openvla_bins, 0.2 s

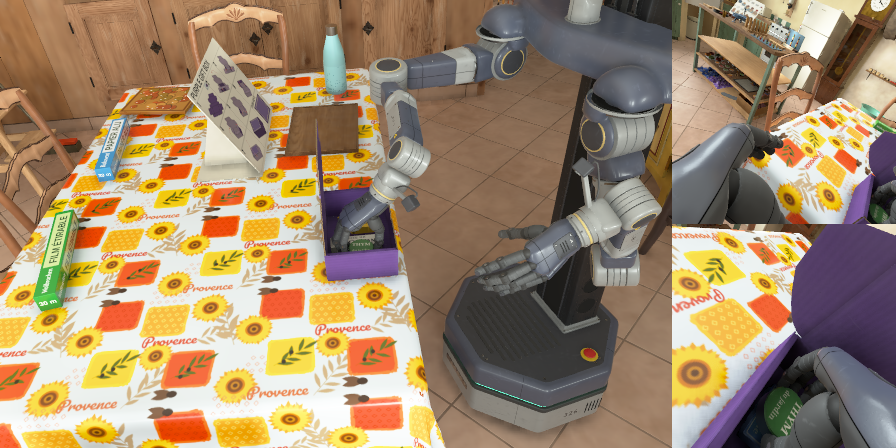R 55 57 1189, 8 78 62, -98 19 -11, 49, tips 15 13 124, 21 76 125, 4 78 125, -13 70 122, -28 90 109. L 283 52 963, -70 16 70, 52 -57 64, 96, tips 15 12 123, 21 -106 124, 4 -106 125, -12 -107 122, -28 -105 102. Base. Camera 1593, -8 -78 -62

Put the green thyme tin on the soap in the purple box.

128 128 128 128 128 128 91 128 121 129 128 131 129 129 131 129 128 129 128 128 128 128 128 128 128 128 128 128 255 128 128 128 128 128 128 128 128 128 128 128 128 128 128 128 128 128 128
